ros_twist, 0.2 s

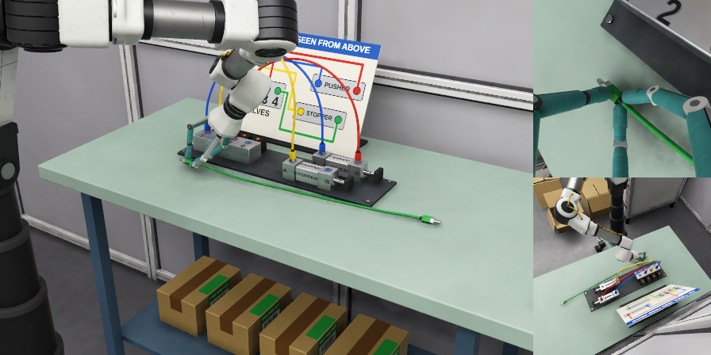R 539 -113 23, 1 62 -78, -2 -78 -62, 11, tips 0 -20 199, 8 2 199, -8 2 199. Base. Camera -763 -1052 759, 78 44 -44, 48 -88 -3

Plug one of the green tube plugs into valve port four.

twist: {linear: {x: -0.002, y: -0.039, z: 0.109}, angular: {x: 0.00, y: 0.00, z: 0.00}}
gripper: {position: 0.000}
thumb: {thumb_x: 0.000, thumb_y: 0.000, thumb_z: 0.000}
index: {index_x: 0.000, index_y: 0.000, index_z: 0.000}
middle: {middle_x: 0.000, middle_y: 0.000, middle_z: 0.000}
cmd_vel: {linear: {x: 0.000, y: 0.000}, angular: {z: 0.00}}
